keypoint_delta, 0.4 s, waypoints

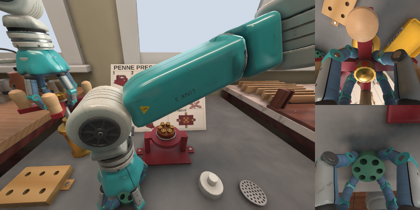R -69 294 123, 1 100 1, 72 0 -70, 44, tips 0 -28 122, 30 0 123, 0 29 122, -27 0 122. L -257 127 254, 1 100 0, -97 1 22, 29, tips 0 19 122, 23 0 122, 0 -23 122, -19 0 122. Base. Head 0 28. Camera 308, 0 47 88, 100 0 0

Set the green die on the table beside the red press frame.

R500500500492501506506501493t500494500i505500501m500505501r494500501 L500497500515501496486501503t502473482i453495450m505547449r537492470
